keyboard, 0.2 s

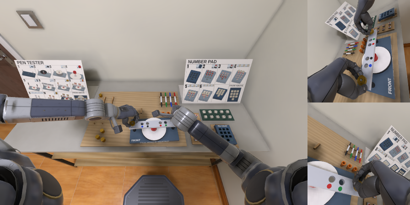R 108 555 318, 0 100 1, 19 -1 98, 0, tips 27 47 118, 23 60 124, 6 65 125, -10 42 59, -22 40 53. L -116 556 302, 1 100 0, -76 0 -65, 24, tips 20 -26 125, 25 -66 126, 6 -63 125, -10 -43 56, -22 -41 51. Base. Head 0 52. Camera 675, 0 79 62, 100 0 0

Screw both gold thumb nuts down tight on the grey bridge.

R> a1 s1 z39 thumb -3 -10 1 index 0 4 1 middle 1 6 1 ring 0 0 3 little -1 0 -1 L> z5 thumb 0 4 1 index 0 -3 0 middle -1 -3 0
